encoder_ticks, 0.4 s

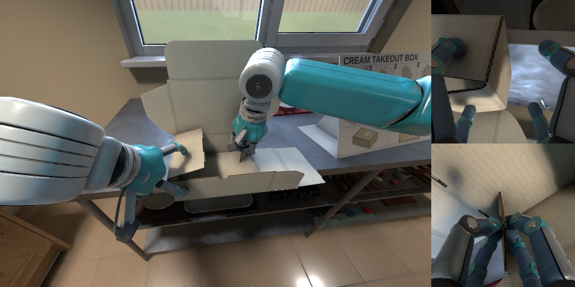R joints 44 26 -54 95 37 -93 57, 464 -135 53, 24 -5 -97, 97 9 23, 1, tips 0 -7 122, 7 0 122, 0 7 122, -8 0 123. L joints 60 36 -92 122 18 -75 61, 382 74 72, 55 -22 -81, -49 70 -52, 103, tips 0 56 123, 59 0 123, 0 -60 122, -56 0 124. Torso joints 501. Base. Head -7 39. Camera 160 -11 326, 77 -10 -63, -13 -99 0
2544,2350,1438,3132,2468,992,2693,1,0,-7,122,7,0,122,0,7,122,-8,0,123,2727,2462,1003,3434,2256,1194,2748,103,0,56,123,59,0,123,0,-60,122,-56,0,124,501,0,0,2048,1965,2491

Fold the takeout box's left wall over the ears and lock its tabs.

2539,2348,1437,3124,2473,1002,2687,0,0,7,112,-15,0,106,0,-17,105,17,1,105,2807,2474,1062,3309,2692,1324,2578,83,0,48,124,47,0,124,0,-48,124,-42,0,123,499,0,0,2048,1965,2491
